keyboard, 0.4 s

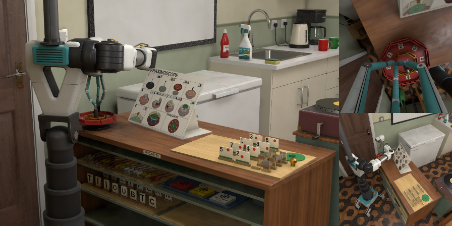R -361 617 2608, 0 100 0, -5 0 -100, 0, tips 0 -8 199, 4 4 199, -4 4 199. Base. Camera 1543, 0 25 97, 100 0 0

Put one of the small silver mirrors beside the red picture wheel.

> s1 z4
